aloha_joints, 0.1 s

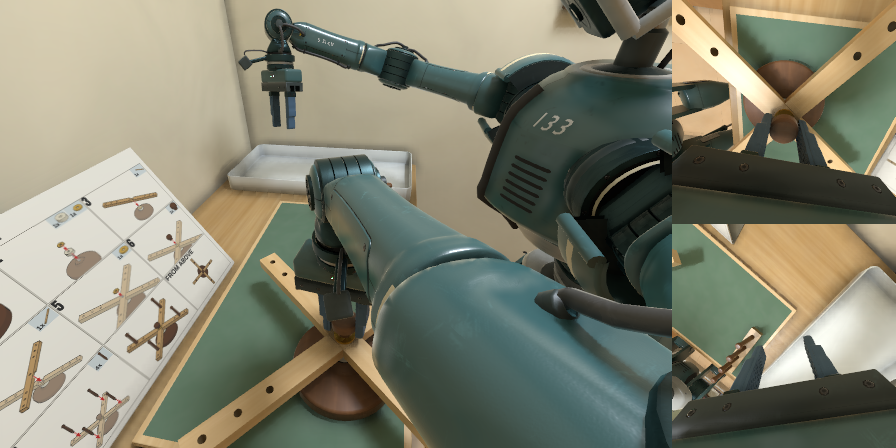R joints 97 37 -74 56 -85 105 -30, 581 -288 230, 0 21 -98, 78 -61 -13, 54. L joints 117 55 -116 127 -80 78 -30, 355 206 116, 0 0 -100, 99 -14 0, 34. Torso joints 377. Base. Camera 314 478 474, 15 -81 -57, -99 -16 -2
[2.046, 0.952, -2.031, 2.222, -1.390, 1.362, -0.523, 0.31, 1.684, 0.649, -1.294, 0.976, -1.486, 1.840, -0.523, 0.49, 0.377, 0.000, 0.000, 0.000]

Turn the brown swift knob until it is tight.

[2.012, 0.964, -1.993, 2.222, -1.400, 1.377, -1.011, 0.22, 1.683, 0.650, -1.294, 0.977, -1.487, 1.839, -0.523, 0.49, 0.377, 0.000, 0.000, 0.000]
